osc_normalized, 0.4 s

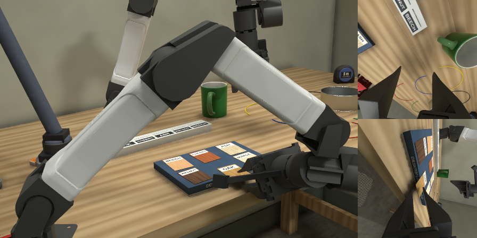R 392 -78 24, -30 85 -43, -25 36 90, 26. L 398 295 121, 10 -1 -100, 7 100 0, 75. Camera 323 -837 397, -7 95 -31, 100 6 -4

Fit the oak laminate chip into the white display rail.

[-0.053, 0.125, 0.043, 0.024, 0.017, -0.024, 0.75, 0.000, 0.000, 0.000, 0.000, 0.000, 0.000, -1.00]
